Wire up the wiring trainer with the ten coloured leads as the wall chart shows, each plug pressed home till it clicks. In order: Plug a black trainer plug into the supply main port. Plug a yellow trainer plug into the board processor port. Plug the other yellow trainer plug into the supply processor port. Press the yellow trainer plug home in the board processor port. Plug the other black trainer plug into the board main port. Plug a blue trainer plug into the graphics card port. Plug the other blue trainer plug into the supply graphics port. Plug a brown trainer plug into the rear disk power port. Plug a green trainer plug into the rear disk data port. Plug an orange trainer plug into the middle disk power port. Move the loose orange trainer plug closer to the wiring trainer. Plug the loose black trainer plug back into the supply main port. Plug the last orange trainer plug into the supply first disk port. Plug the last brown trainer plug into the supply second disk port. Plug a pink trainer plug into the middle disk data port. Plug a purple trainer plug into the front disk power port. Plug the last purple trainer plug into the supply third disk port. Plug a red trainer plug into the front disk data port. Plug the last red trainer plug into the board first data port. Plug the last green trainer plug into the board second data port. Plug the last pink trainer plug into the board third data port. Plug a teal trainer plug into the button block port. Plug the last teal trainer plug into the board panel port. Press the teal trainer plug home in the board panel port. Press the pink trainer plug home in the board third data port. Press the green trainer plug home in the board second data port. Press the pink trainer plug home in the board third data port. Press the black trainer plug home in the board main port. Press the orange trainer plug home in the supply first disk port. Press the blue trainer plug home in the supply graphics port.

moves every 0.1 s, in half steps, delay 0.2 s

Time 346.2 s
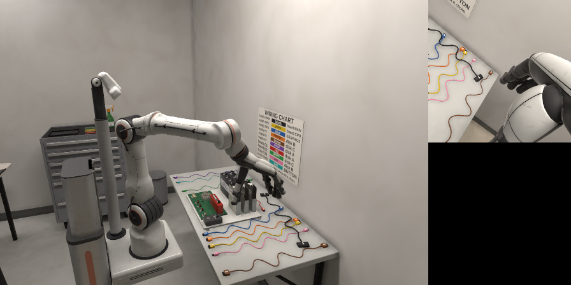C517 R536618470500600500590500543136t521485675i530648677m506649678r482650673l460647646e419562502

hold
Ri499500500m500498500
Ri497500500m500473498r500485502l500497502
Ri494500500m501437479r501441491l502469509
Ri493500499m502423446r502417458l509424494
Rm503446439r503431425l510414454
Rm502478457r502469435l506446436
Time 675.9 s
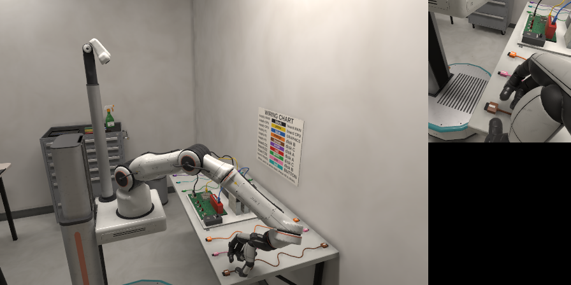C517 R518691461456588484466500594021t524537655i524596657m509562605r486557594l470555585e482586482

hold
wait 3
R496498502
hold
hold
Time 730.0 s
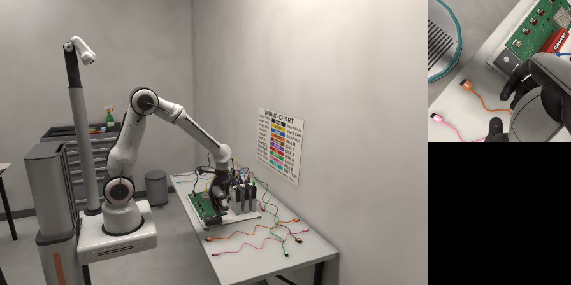C517 R508672523521584451467554578020t524538655i524596657m509562606r486557594l470555585e433535503

R483542466518520542500
R485540470522520540500
R487540472524522537500
R488536473524520531500
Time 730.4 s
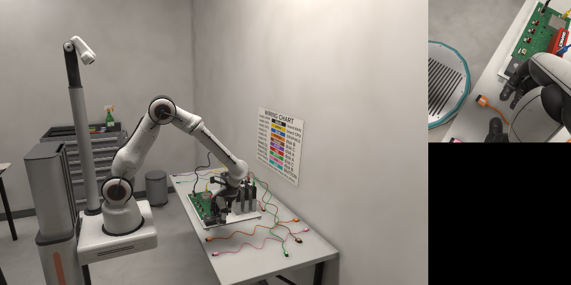C517 R502681517487591461464532588020t524538655i524596657m509562606r486557594l470555585e450543501

R489530478520518526500
R491524485517516521500
R495520491514512514500
R497514495509508507500
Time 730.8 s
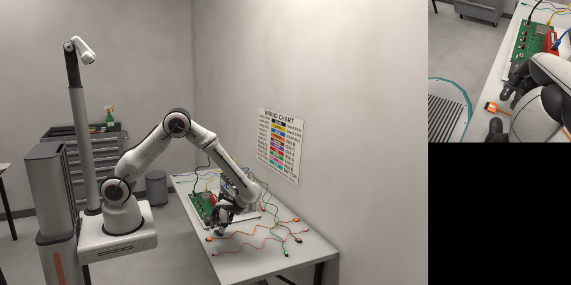C517 R499688513461590481472508596020t524538655i524596657m509562606r486557594l470555585e465554493

R495508496506504505500
R497502498
hold
hold
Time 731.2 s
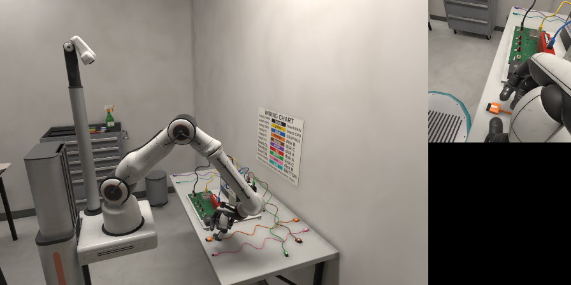C517 R498691512455589489477500597020t524538655i524596657m509562606r486557594l470555585e471559489

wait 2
R490504513499500502500
R483512525
R480526528
R485534522
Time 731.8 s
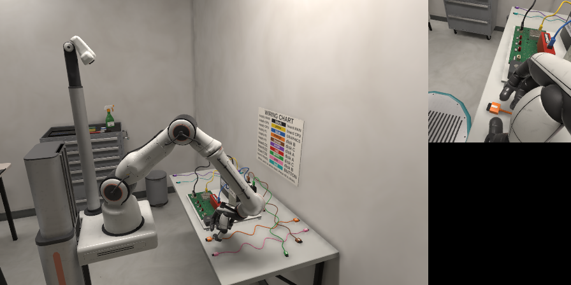C517 R497691513454588489477500597020t524538655i524596657m509562606r486557594l470555585e471560490

R490534513
R493530505
R496522502
R497514500
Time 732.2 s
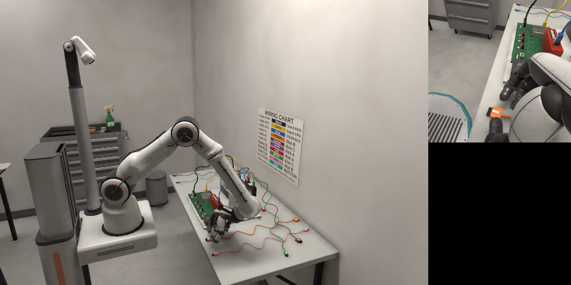C517 R494698518454588488477500597020t524538655i524596657m509562606r486557594l470555585e473563493

R498508499
R498504499
hold
R500500500
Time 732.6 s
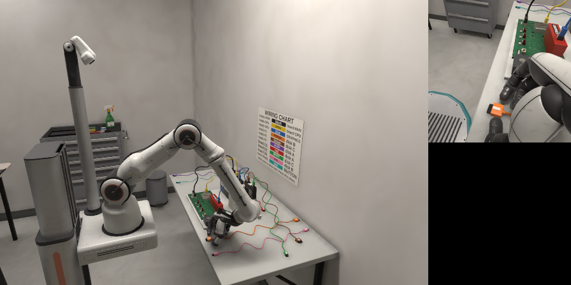C517 R494702518454588489477500597020t524538655i524596657m509562606r486557594l470555585e475565493

hold
hold
hold
hold
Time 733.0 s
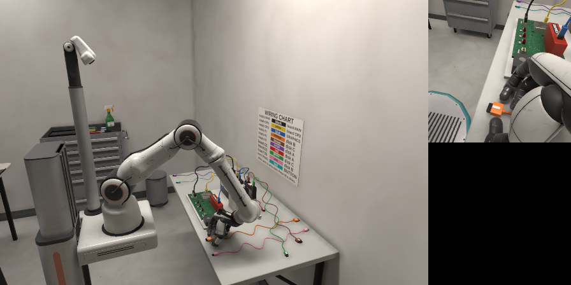C517 R494702518454588489477500597020t524538655i524596657m509562606r486557594l470555585e475565493

hold
R499498502500498500500
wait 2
R498500499
hold
Rt500509500i500494500
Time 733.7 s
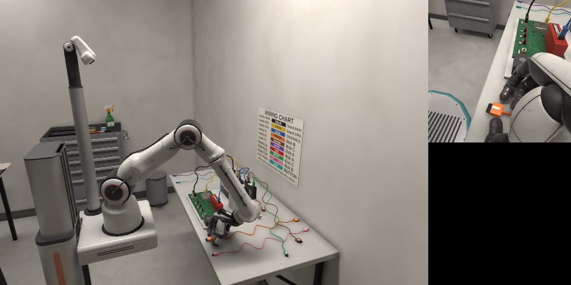C517 R494702518454588488476500597020t524538655i524596657m509562606r486557594l470555585e475565493

R499498502
Rt500507500i500494500
R499500502t500501500i501494500
Rt500499500i501494499
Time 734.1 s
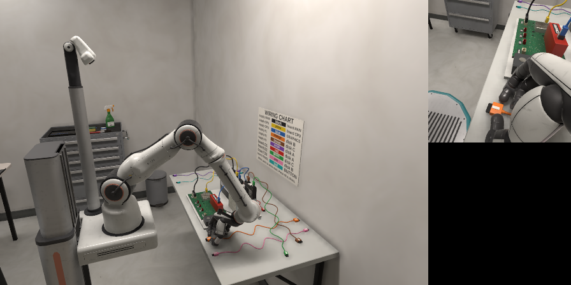C517 R494703519454588488476500597010t524545655i524591657m509561606r486557594l470555585e475565493

Rt500500499i501494499
R498498499t500498500i500499499
Rt501505498i501494497m500500498r500500498l500501498
Rt502511495i502489494m500499495r500500496l501500496
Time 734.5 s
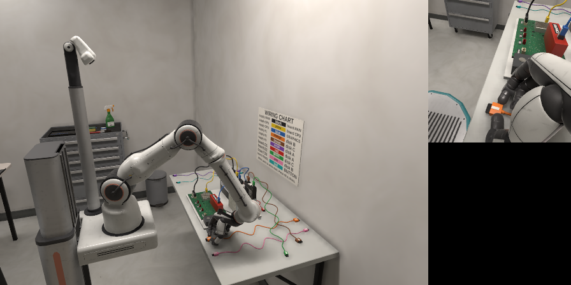C517 R494703519454588488476500597007t524545655i525586657m509561605r486557594l470555585e476565493

Rt502516493i503486493r500500496l501501496
Rm500500495r500500496l501501496
Rt501516494i502485493m500500495r500500496l501501496
Rr500500496
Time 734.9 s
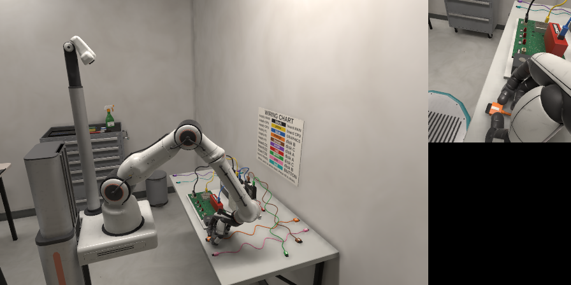C517 R494703519454588488476500597005t525546654i526584656m509561601r486557591l470556581e475565493

Rm500500496r500501496l500501497
Rm500500496r500501496l500501497
R496498499499500502500
R491494498m500501496r500501496l500501497
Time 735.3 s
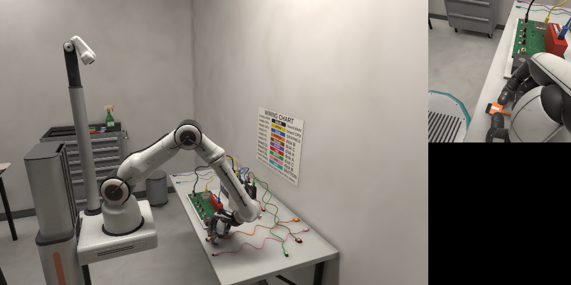C517 R494702519454588488476500597005t525546654i525584657m509561595r486557585l470558576e475565493

R484490495499500502500
R475482493498500503500
R465474490493502505500m500502498r499502499l500501499
R452464487489502507500
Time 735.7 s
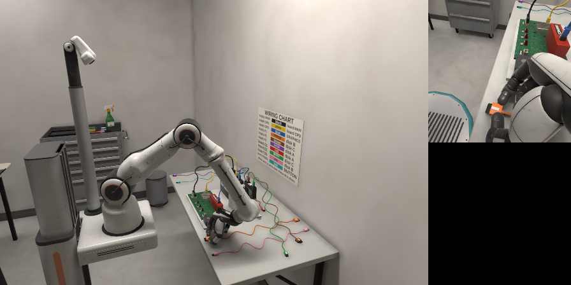C517 R493702518453588488476501597005t525546655i525584657m509562591r486558581l469559573e475564493

R440452483490504510500
R431440481491504511500t502516492r500502499
R428428478494506513500
R434420481496508515500
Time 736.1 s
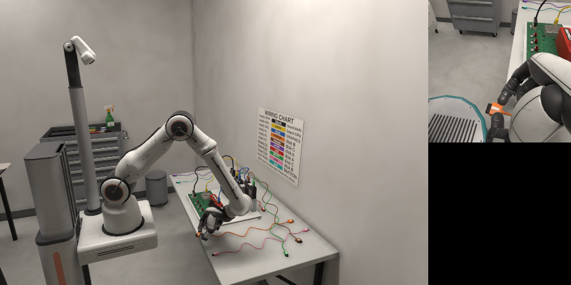C517 R481692515448584483478506597006t525546655i525584657m509564589r486560580l469560572e468556493

R441414481498510516500
R454406484498514519500
R468406485498516519500
R480412487496520518500
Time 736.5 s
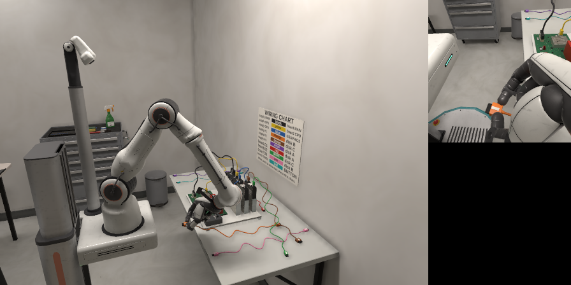C517 R467675511440579485484507599006t525546654i525585657m509564589r486561580l469560572e454544490

R487426490498520516500
R495444493500514513500
R497466498500510510500
R498484499
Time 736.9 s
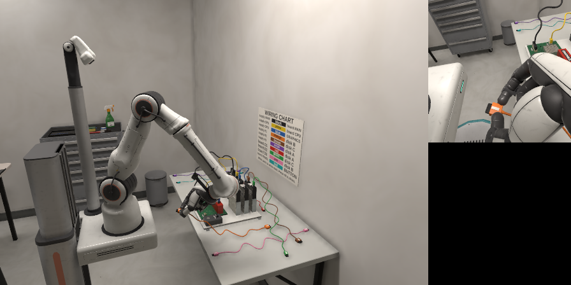C517 R462659509432573492497507600006t525546654i525585657m509564589r486561580l469560572e441537488

hold
hold
hold
hold
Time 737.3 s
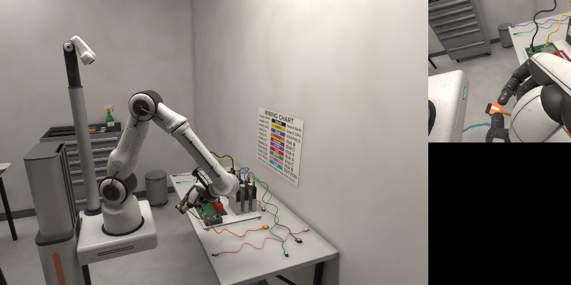C517 R462654508429571495501508600006t525546654i525585657m509564589r486561580l469560572e439536487

hold
hold
hold
hold
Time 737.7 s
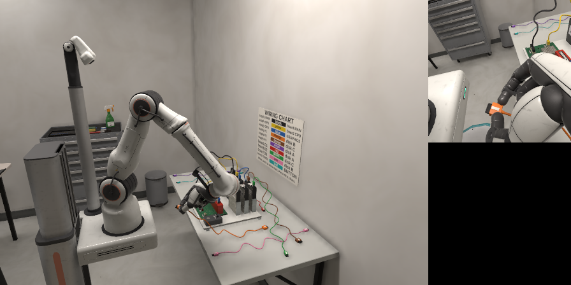C517 R462654508429570495501508600006t525546654i525585657m509564589r486561580l469560572e440537487

R501488498500506503500
R505474497499512504500
R511458493501520506500
R512444492503528510500
R517430488503536512500
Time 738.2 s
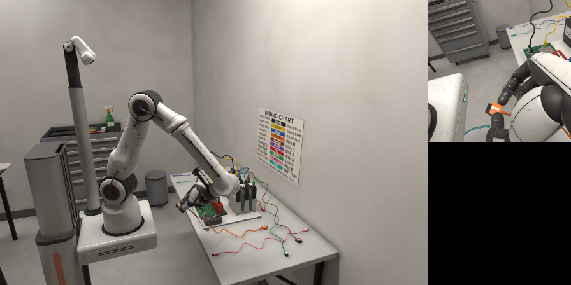C517 R462651508428569498505508600006t525546654i525585657m509564589r486561580l469560572e438536486

R521422486503538515500
R526416487503540515500
R530418488505542517500
R536418487506542515500
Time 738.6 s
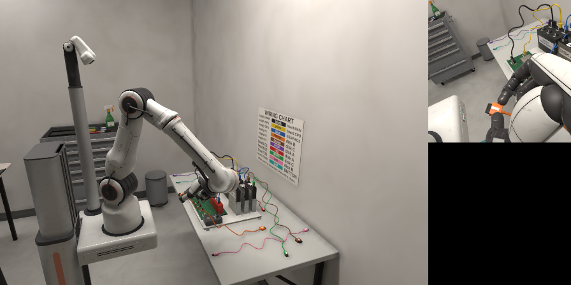C517 R466639507425564515525507596006t525546654i525585657m509564589r486561580l469560572e431534484

R540420485507540513500
R544422486508540512500
R548426487508540512500
R554430487510540510500
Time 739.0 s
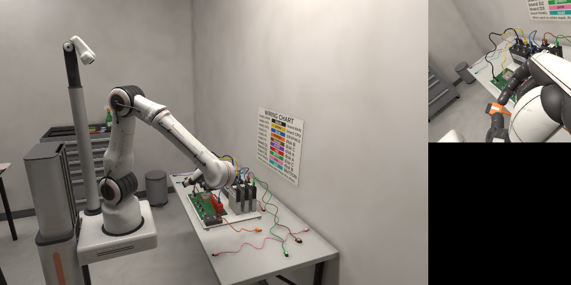C517 R474619506429555544556508582006t525546654i525585657m509564589r486561580l469560572e423531483

R557432489510540510500
R561436490511540509500
R564438490511540506500
R570442489509540505500
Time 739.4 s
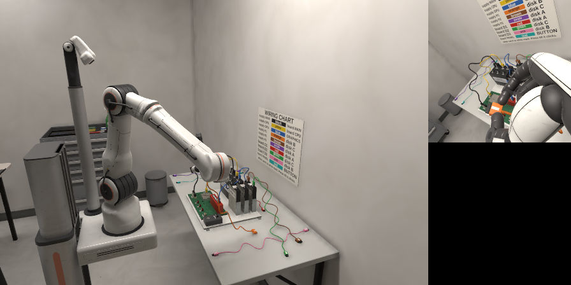C517 R487603504442546567578508562006t525546654i525585657m509564589r486561580l469560572e418530484

R572446493509540505500
R572450493510538503500
R572454493509538502500
R571460495507536501500
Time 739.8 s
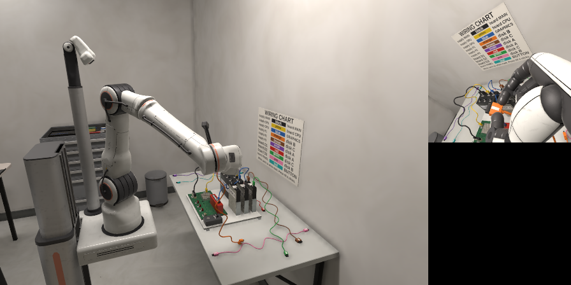C517 R501591503459539582591508541006t525546654i525585657m509564589r486561580l469560572e415530484

R564466497507532501500
R561470497506530499500
R555474498506528499500
R547478499504524501500
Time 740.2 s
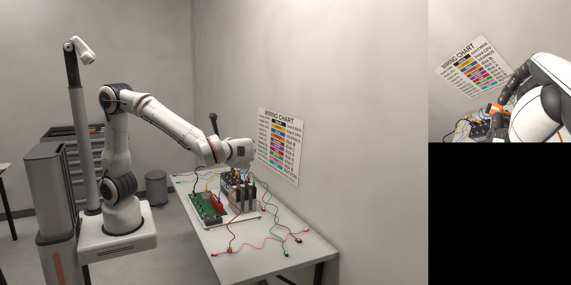C517 R519580502482532593598508516006t525546654i525585657m509564589r486561580l469560572e414530486

R544480499503522500500
R538482500503520500500
R531486499503516500500
R523490500501512498500
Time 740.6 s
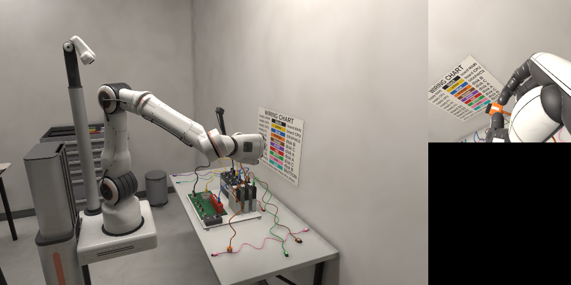C517 R530576502496529596600509502006t525546654i525585657m509564589r486561580l469560572e413530487

R520492501501510498500
R513494500500508500500
R507496501500506500500
hold
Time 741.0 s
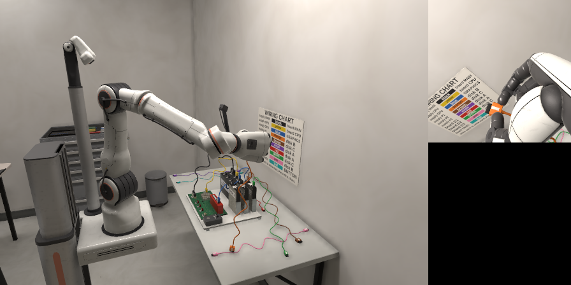C517 R538572502506527596599508492006t525546654i525585657m509564589r486561580l469560572e412529487

hold
hold
hold
hold
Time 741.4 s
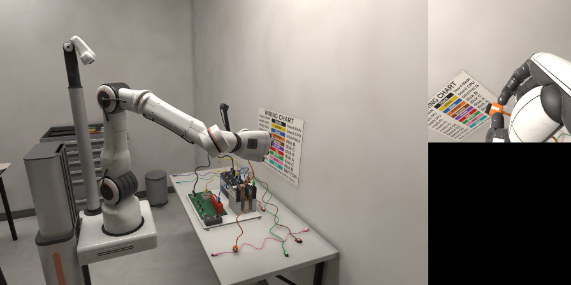C517 R539572502508527596599508490006t525546654i525585657m509564589r486561580l469560572e412529488

hold
hold
hold
hold
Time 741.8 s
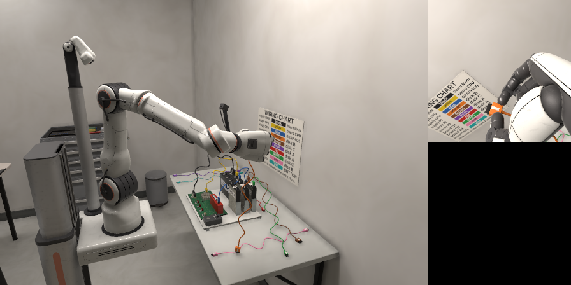C517 R539572502508527596599508489006t525546654i525585657m509564589r486561580l469560572e412529488

hold
hold
hold
hold
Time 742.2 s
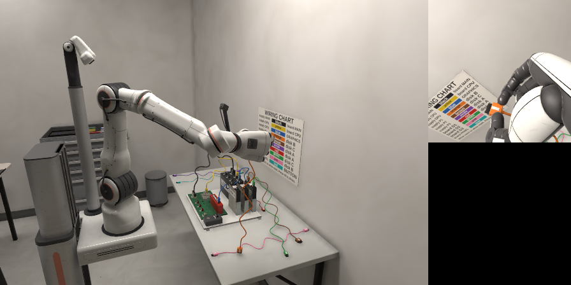C517 R539572502508527596599508489006t525546654i525585657m509564589r486561580l469560572e412529488

hold
hold
hold
hold
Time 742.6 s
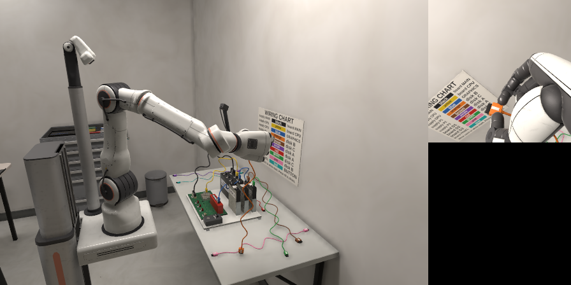C517 R539572502508527596599508489006t525546654i525585657m509564589r486561580l469560572e412529488

hold
hold
hold
hold
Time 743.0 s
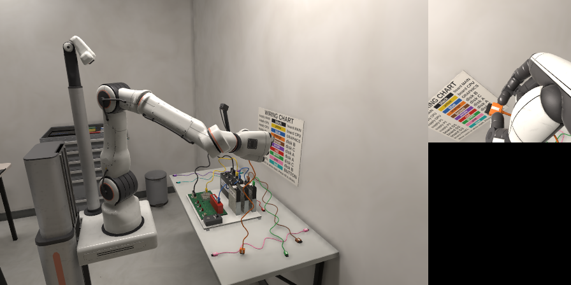C517 R539572502508527596599508489006t525546654i525585657m509564589r486561580l469560572e412529488

hold
hold
hold
hold
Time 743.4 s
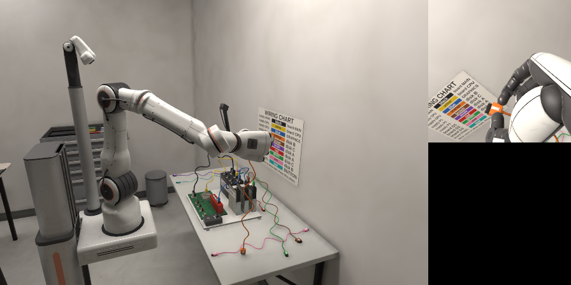C517 R539572502508527596599508489006t525546654i525585657m509564589r486561580l469560572e412529488

hold
hold
hold
hold
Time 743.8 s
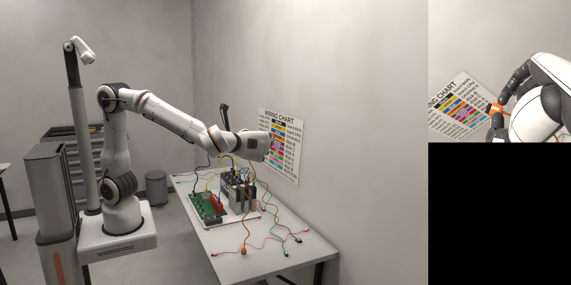C517 R539572502508527596599508489006t525546654i525585657m509564589r486561580l469560572e412529488

hold
hold
hold
hold
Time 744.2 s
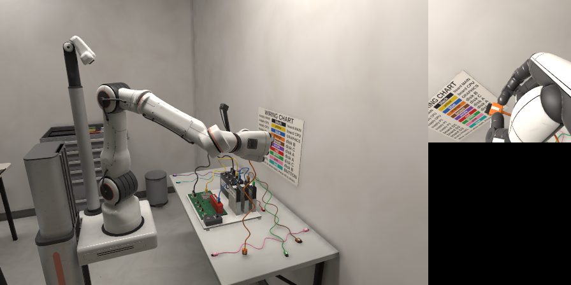C517 R539572502508527596599508489006t525546654i525585657m509564589r486561580l469560572e412529488

hold
hold
hold
hold
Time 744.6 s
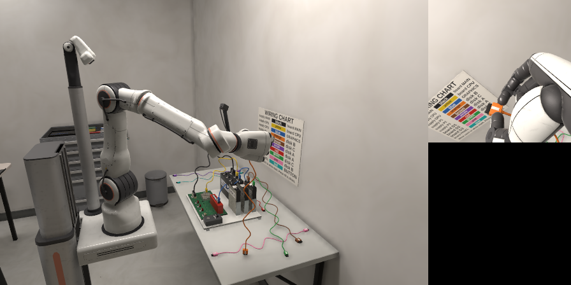C517 R539572502508527596599508489006t525546654i525585657m509564589r486561580l469560572e412529488

hold
hold
hold
hold
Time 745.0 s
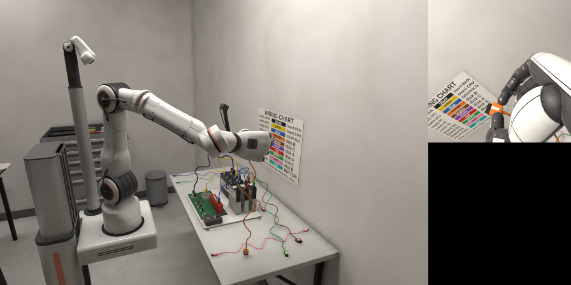C517 R539572502508527596599508489006t525546654i525585657m509564589r486561580l469560572e412529488

hold
hold
hold
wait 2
R499506507497498500500
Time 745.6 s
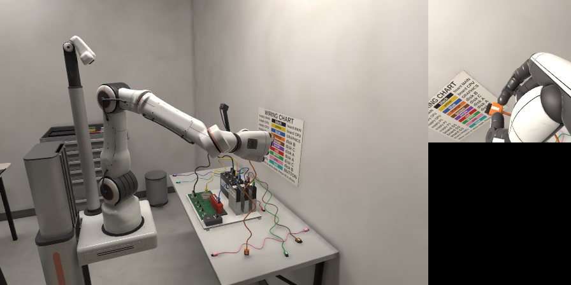C517 R539572502508527596599508489006t525546654i525585657m509564589r486561580l469560572e412529488

R500514516496498499500
R503524528491496498500
R502532542487494497500
R501542560480494499500
R499550578473494499500
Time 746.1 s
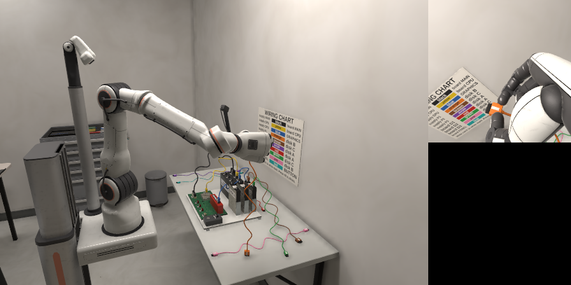C517 R539575505506531595599507491006t525546654i525585657m509564589r486561580l469560572e412529488

R495546590468496498500
R491542592466496501500
R486540591465496503500
R485546590463496501500
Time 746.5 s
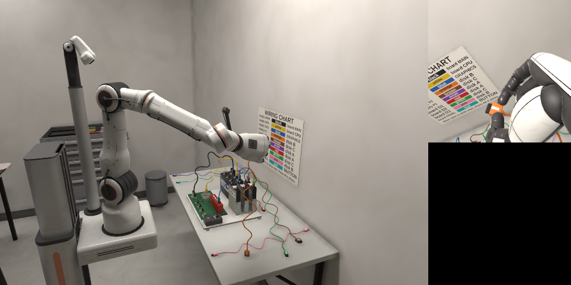C517 R539586521502547588600505495006t525546654i525585657m509564589r486561580l469560572e409529490

R483550586463496501500
R482554580462496500500
R484556572462496500500
R484554562462498500500
